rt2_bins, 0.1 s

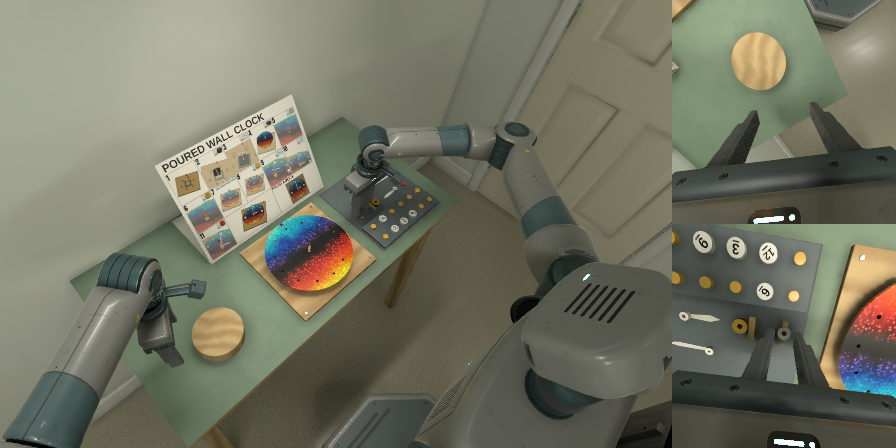R 600 -326 28, 0 0 -100, 3 100 0, 31. L 586 285 155, 0 0 -100, -90 44 0, 80. Base. Camera 198 318 980, 35 -47 -81, -73 -68 8

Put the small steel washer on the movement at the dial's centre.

0 128 128 124 128 128 128 194 128 128 128 128 128 128 96 128 128 128
